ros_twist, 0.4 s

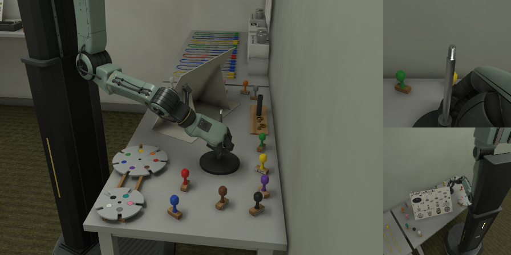R 485 86 75, -1 50 -86, 100 2 0, 13, tips 19 40 148, 31 71 150, 8 73 149, -13 52 67. Base. Camera 956 -895 728, -45 76 -47, 86 51 0

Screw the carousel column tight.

twist: {linear: {x: 0.000, y: 0.000, z: 0.000}, angular: {x: 0.00, y: 0.00, z: 0.00}}
gripper: {position: 0.024}
thumb: {thumb_x: -0.004, thumb_y: -0.035, thumb_z: 0.005}
index: {index_x: 0.004, index_y: 0.030, index_z: 0.004}
middle: {middle_x: 0.000, middle_y: 0.026, middle_z: 0.004}
ring: {ring_x: 0.000, ring_y: -0.003, ring_z: 0.005}
cmd_vel: {linear: {x: 0.000, y: 0.000}, angular: {z: 0.000}}
